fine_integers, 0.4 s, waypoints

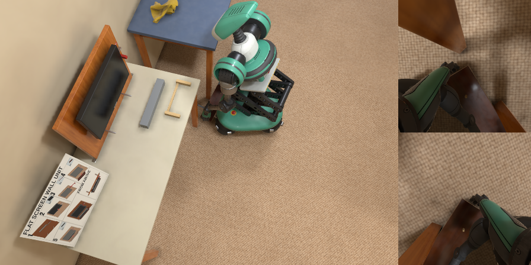R 328 -152 108, 13 71 -69, 4 -70 -72, 96, tips 15 -36 107, 21 130 107, 4 130 108, -12 131 104, -31 125 83. L 323 147 110, 16 -72 -68, 0 -69 73, 96, tips 15 36 106, 21 -129 107, 4 -130 108, -13 -130 104, -31 -125 83. Base. Camera -132 1105 2302, 18 -31 -93, -89 -45 -2
32780,-15193,10834,-23363,201,-1756,9600,1529,-3642,10672,2106,12958,10717,407,13026,10837,-1228,13097,10431,-3093,12508,8313,32306,14694,11032,23206,814,1845,9600,1530,3608,10584,2078,-12936,10745,364,-13033,10815,-1262,-13042,10406,-3095,-12493,8332,0,0,0

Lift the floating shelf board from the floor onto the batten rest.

32690,-15015,8034,-23415,59,-1672,9600,1567,-3663,10679,2133,12977,10639,401,13015,10844,-1231,13057,10501,-3152,12426,8411,32216,14873,8232,23214,741,1816,9600,1454,3639,10611,2072,-12952,10734,368,-13049,10808,-1282,-12978,10456,-3085,-12449,8380,-9,-32,-1
